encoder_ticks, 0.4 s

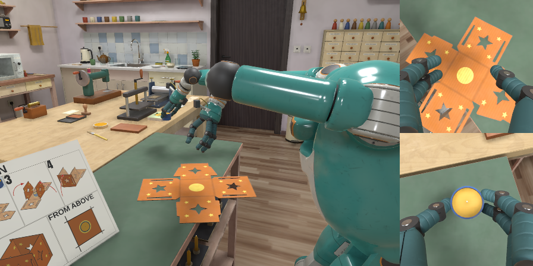R joints 80 56 -50 68 -127 69 -47, 731 -354 969, 59 -16 -79, -25 -97 1, 38, tips 0 -28 145, 12 28 147, -12 28 146. L joints 114 18 -86 83 -104 104 41, 498 -18 972, 37 43 -82, 71 -70 -4, 69, tips 0 44 146, 12 -43 147, -12 -43 147. Torso joints 457. Base. Camera 258 840 1319, 24 -91 -33, -97 -25 0
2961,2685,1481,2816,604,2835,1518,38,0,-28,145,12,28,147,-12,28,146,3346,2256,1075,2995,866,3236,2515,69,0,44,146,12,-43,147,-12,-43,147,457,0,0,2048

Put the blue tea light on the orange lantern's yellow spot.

2959,2689,1482,2823,603,2834,1521,24,0,-17,143,12,19,145,-12,20,145,3347,2255,1075,2996,866,3237,2516,70,0,44,146,12,-43,147,-12,-43,147,457,-33,-54,2115
